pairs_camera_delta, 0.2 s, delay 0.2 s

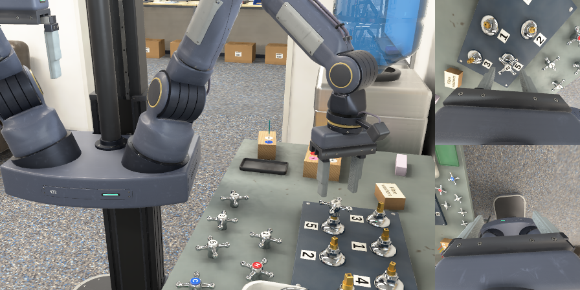R -319 -121 697, 0 93 38, -100 -4 8, 110. L 230 81 828, 0 92 38, -97 9 -24, 54. Camera 495, 0 -93 -37

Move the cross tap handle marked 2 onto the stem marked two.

R: rotation rx=-0.1 ry=+0.0 rz=-0.1 | L: position x=+0 y=+4 z=+2 rotation rx=-0.2 ry=-0.2 rz=-0.1
